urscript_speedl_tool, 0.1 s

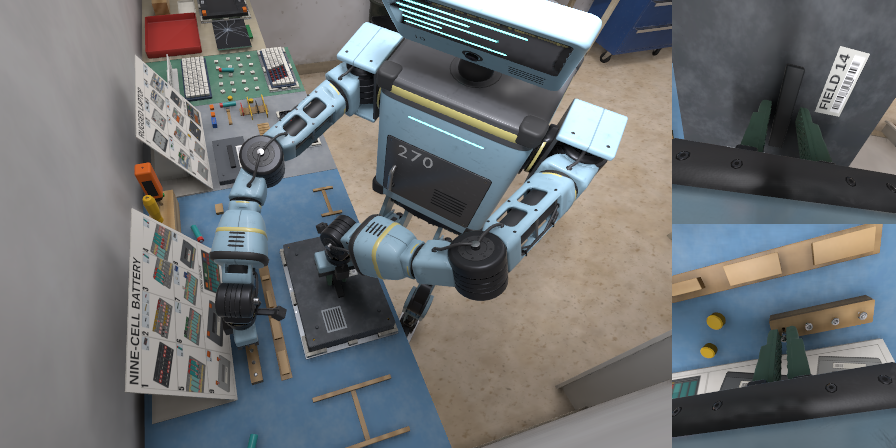R -174 939 334, -1 100 0, 29 0 -96, 8. L 43 918 489, 0 100 0, 96 0 28, 30. Base. Camera 988, 4 81 59, 100 -5 0

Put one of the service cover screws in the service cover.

speedl(in_tool([0.000, 0.000, 0.000, 0.00, 0.00, 0.00]), a=5) # right
rq_move(255) # right
speedl(in_tool([-0.198, 0.027, -0.061, -0.06, -0.06, -0.78]), a=5) # left
rq_move(186) # left
set_base([0.000, 0.000, 0.00])
